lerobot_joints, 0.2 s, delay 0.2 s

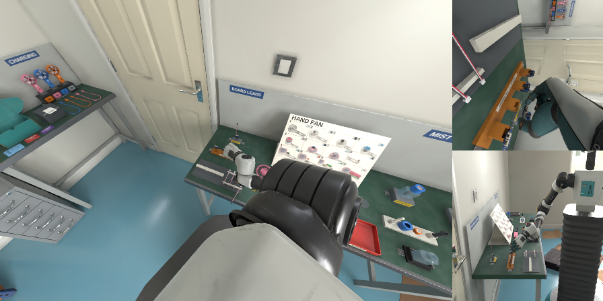R joints -26 31 99 -33 -32 15, 352 -476 862, 23 -72 -65, 96 28 3, 17, tips 15 24 124, 15 69 125, 6 44 69, -10 41 62, -22 39 56. Torso joints 444. Base. Head -48 52. Camera 40 -60 1540, 41 -46 -79, -74 -67 0
{"j1.pos": -26.1, "j2.pos": 31.0, "j3.pos": 98.6, "j4.pos": -33.0, "j5.pos": -32.1, "j6.pos": 14.8, "grip.pos": 18, "thumb_x.pos": 15.1, "thumb_y.pos": 24.4, "thumb_z.pos": 123.8, "index_x.pos": 15.0, "index_y.pos": 68.7, "index_z.pos": 125.4, "middle_x.pos": 6.3, "middle_y.pos": 43.6, "middle_z.pos": 69.3, "ring_x.pos": -10.4, "ring_y.pos": 41.3, "ring_z.pos": 61.6, "little_x.pos": -21.8, "little_y.pos": 39.4, "little_z.pos": 56.1, "t1.pos": 444.3, "forward.pos": 0.0, "left.pos": 0.0, "turn_left.pos": 0.0, "pan.pos": -48.0, "tilt.pos": 52.0}

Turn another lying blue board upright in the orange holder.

{"j1.pos": -27.2, "j2.pos": 43.9, "j3.pos": 106.3, "j4.pos": 4.5, "j5.pos": -37.7, "j6.pos": 5.4, "grip.pos": 2, "thumb_x.pos": 15.2, "thumb_y.pos": 27.1, "thumb_z.pos": 123.3, "index_x.pos": 15.3, "index_y.pos": 65.6, "index_z.pos": 124.8, "middle_x.pos": 6.1, "middle_y.pos": 43.7, "middle_z.pos": 69.9, "ring_x.pos": -10.5, "ring_y.pos": 41.4, "ring_z.pos": 61.4, "little_x.pos": -21.5, "little_y.pos": 39.4, "little_z.pos": 56.0, "t1.pos": 444.3, "forward.pos": 0.0, "left.pos": 0.0, "turn_left.pos": 0.0, "pan.pos": -48.0, "tilt.pos": 52.0}
